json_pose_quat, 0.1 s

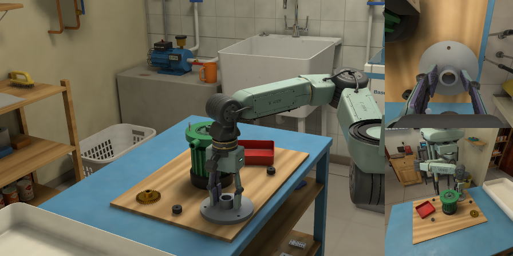R 592 -62 46, 0 0 -100, -99 11 0, 51. Base. Camera 170 943 676, 42 -83 -37, -90 -43 -6
{"arm": {"position": [0.592, -0.062, 0.046], "rotation": [0.002, -0.667, 0.745, 0.000], "gripper": 0.051}, "base": [0.000, 0.000, 0.000]}

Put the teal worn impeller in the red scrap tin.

{"arm": {"position": [0.592, -0.062, 0.057]}}
